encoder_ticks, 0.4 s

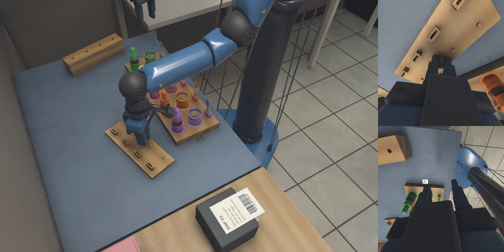R joints 6 -19 127 0 -109 69, 310 -239 144, 0 0 -100, -97 -26 0, 46. L joints -1 17 67 0 -85 -44, 535 209 31, 0 0 -100, -71 -71 0, 16. Torso joints 833. Base. Camera 695 777 792, -31 -55 -77, -87 49 0
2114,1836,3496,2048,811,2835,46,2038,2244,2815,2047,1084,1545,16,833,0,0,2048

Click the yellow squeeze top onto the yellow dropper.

2115,1835,3497,2048,811,2834,46,2030,2230,2883,2047,1031,1553,0,833,0,0,2048
